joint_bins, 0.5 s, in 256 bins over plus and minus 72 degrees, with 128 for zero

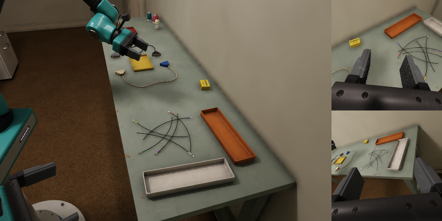R joints 29 12 125 95 55 46, 492 -317 262, 79 59 -18, 53 -80 -27, 94. L joints 20 20 114 111 31 15, 615 319 236, 87 -34 -37, -43 -88 -21, 55. Camera 666 -550 644, 5 77 -64, 100 -5 1

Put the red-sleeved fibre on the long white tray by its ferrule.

128 128 128 128 128 128 255 107 146 107 53 107 208 95
